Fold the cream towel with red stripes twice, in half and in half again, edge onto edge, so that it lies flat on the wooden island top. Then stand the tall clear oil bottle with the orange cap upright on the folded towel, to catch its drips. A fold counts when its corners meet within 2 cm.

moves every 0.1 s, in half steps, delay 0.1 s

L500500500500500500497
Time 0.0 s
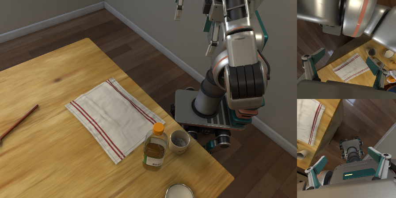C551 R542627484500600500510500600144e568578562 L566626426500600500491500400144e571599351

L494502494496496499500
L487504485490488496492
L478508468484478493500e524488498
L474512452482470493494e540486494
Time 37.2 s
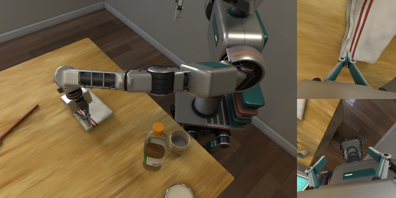C551 R542627484500600500510500600144e569578562 L446706386515598490571496570000e520637387

L439476583509500531500
L426492596509502537500
L423498599510502538500
L425506594510502538500
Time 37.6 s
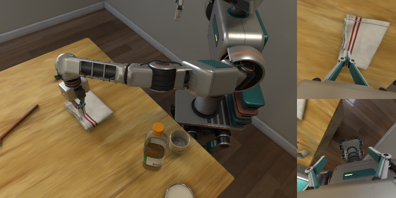C551 R542627484500600500510500600144e569578562 L436702399499600494572505570000e520635388

L426516584510500532500
L436534557507500524500
L448546530
L462548510
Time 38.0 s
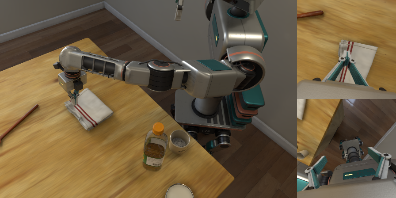C551 R542627484500600500510500600144e569578562 L425705412482598499570514570000e518640393

L475540503
L484526502
L492510500
L497486500
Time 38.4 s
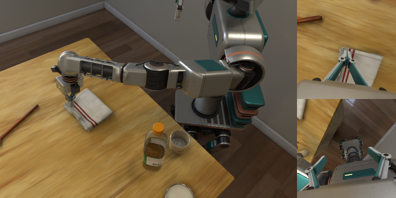C551 R542627484500600500510500600144e569578562 L421711412481598499570514570000e516644398

L500468500
L499450499
L501444499
L500458500
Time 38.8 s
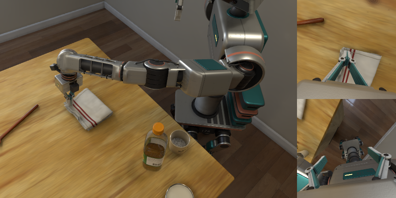C551 R542627484500600500510500600144e569578562 L420706412480598499570514570000e516641398

L500478500
hold
hold
hold
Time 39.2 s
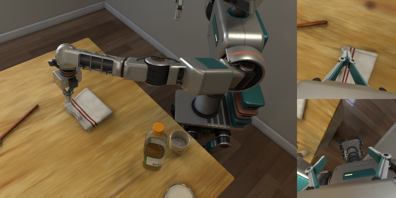C551 R542627484500600500510500600144e569578562 L420702412480598499570514570000e516640399

L503500497503490500510
L504500493503478500526
L511502486504460496500
L515502481506446494537
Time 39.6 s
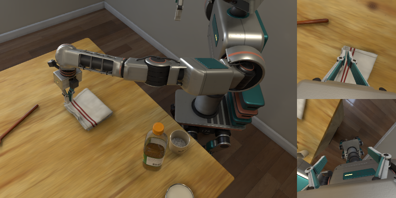C551 R542627484500600500510500600144e569578562 L421702412481598499565514575018e517640398

L518502479507436493500
L520502477507432493523
L518502476506430494500
L520502477507430493524
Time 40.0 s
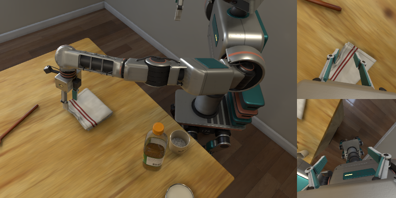C551 R542627484500600500510500600144e569578562 L424702408486599496530508595063e517639397

L520502477507430493500
L520504477507430493524
L520504477507430493500
L520504477507430493524
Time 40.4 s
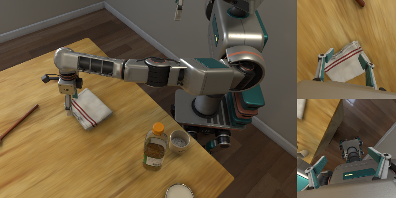C551 R542627484500600500510500600144e569578562 L427703404491600496490503599100e517640397

L521504476507430493500
L520504477507430493523
L520504477507430493500
L520502480507434493512
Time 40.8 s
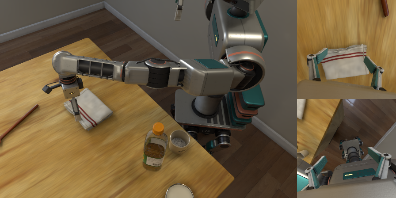C551 R542627484500600500510500600144e569578562 L430703400497600498451500587136e517641396

L517502483506444494500
L513504487504458496500
L507516493503476497500
L504530496
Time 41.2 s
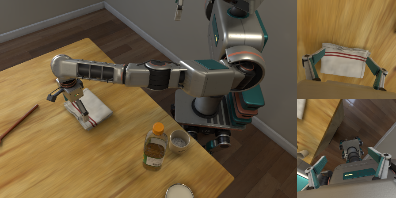C551 R542627484500600500510500600144e569578562 L433704398500600500429500571144e517641394

L501548499
L500556500
L500552500500500500500
L500542500
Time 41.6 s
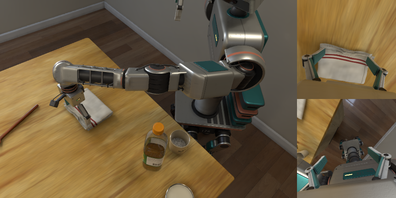C551 R542627484500600500510500600144e569578562 L433712397500600500429500570144e517645393

L499526499
hold
hold
L500502500
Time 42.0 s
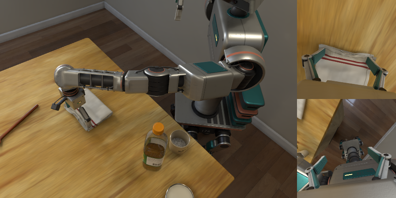C551 R542626484500600500510500600144e569578562 L433715397500600500428500570144e517647392

L500494500
L500480500
L500458500
L500442500
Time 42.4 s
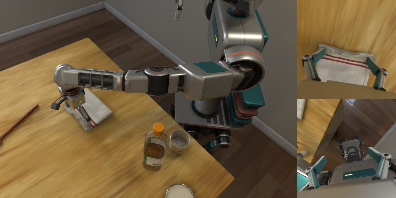C551 R542627484500600500510500600144e569578562 L433713397500600500428500570144e517645392

L500440500
L500452500
L500472500
hold
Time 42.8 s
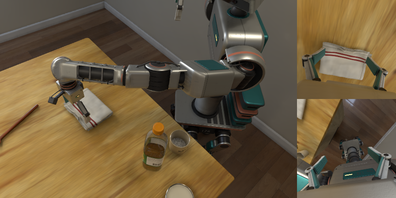C551 R542627484500600500510500600144e569578562 L433704397500600500429500570144e517641394

hold
hold
hold
L511502511
L523502525
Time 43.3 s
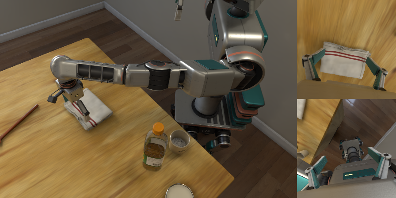C551 R542627484500600500510500600144e569578562 L433704398500600500429500570144e517641394

L543502545
L560502561500500500500
L570504571e533466432
L570508571
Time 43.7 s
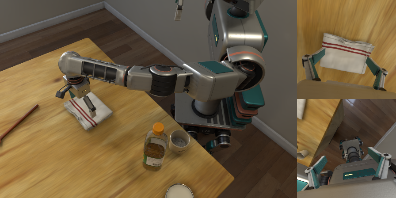C551 R542627484500600500510500600144e569578562 L441704406500600500428500570144e522636382

L556526554
L537540536
L520544520501498499500
L510536513
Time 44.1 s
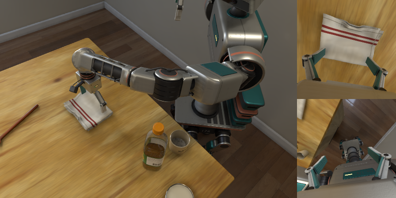C551 R542627484500600500510500600144e569578562 L449709414500600500428500570144e524636377

L507526510501496499500
L509520508500494500500
L507520507
L506520506
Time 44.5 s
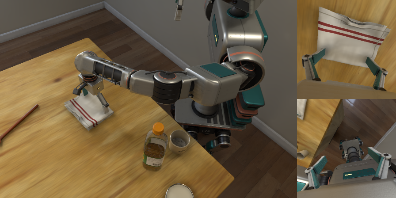C551 R542626484500600500510500600144e569578562 L450713415500600500426500568144e524637376

L503516503
L501506501
L500490500
L500476500
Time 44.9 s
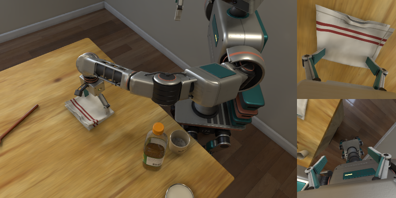C551 R542627484500600500510500600144e569578562 L451715416500600500426500567144e524638376

L500454500
L500440500
L500438500
L500450500
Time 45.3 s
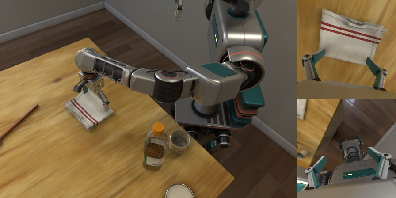C551 R542626484500600500510500600144e569578562 L451706416500600500426500567144e525634376

L500470500
hold
hold
hold
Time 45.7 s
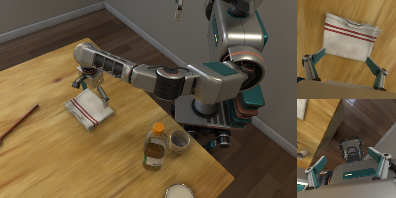C551 R542627484500600500510500600144e569578562 L451702416500600500426500567144e525632377

hold
L497482500501502501500
L493462499503504506500
L489426494503510511500
L483400489503514517500
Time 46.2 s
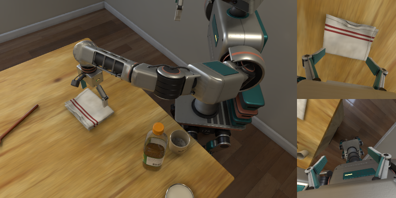C551 R542627484500600500510500600144e569578562 L450699416498600501427498568144e526631377

L481380479505518524500
L480374469506522528500
L482378455509524531500
L485386444509524534500
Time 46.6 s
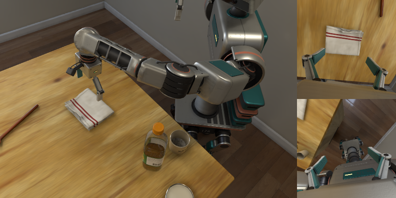C551 R542627484500600500510500600144e569578562 L447677411483598505438485577144e533622370

L491400432510524535500
L495410425509524537500
L499424418510524538500
L502434412510524538497
